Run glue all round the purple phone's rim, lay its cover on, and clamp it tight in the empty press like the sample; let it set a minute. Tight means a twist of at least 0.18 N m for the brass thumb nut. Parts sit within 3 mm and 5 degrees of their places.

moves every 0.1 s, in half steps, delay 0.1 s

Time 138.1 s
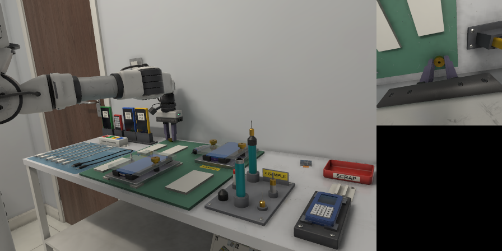C512 R477570537500600500417500556025e472504447

R497430490
R492418475
R480434445
R469464416
R464484399
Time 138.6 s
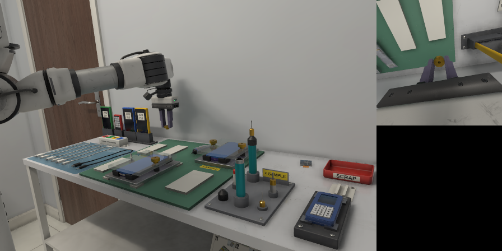C512 R474554529500600501417500556025e476495440

R461492397
R461496397
R461496397
R461496397e520500409
R461496397e514496413
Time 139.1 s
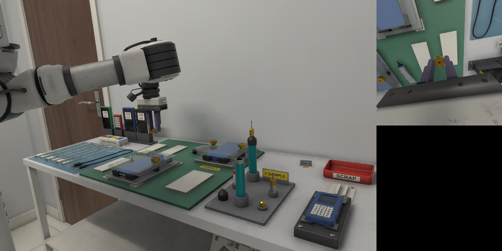C512 R464552501500600501417500556025e485491415

R461496397e510496410
R461496397e504492414
R461496397e500494410
R462498399
R467502416
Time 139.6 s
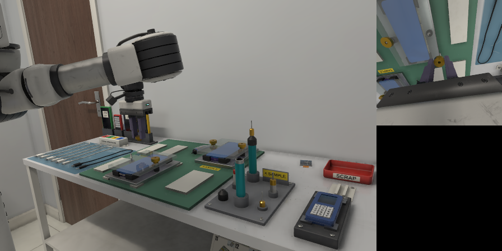C512 R454551474500600500417500556025e488489391

R476510436
R486518465
R495522488500500500500
R500518498
R500510500
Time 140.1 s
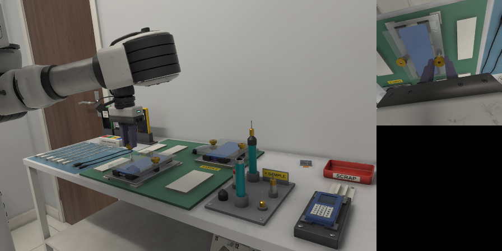C512 R450555462500600500417500556025e486490379

R500504500
hold
hold
hold
R500504500504500496500
R502510500508500495500
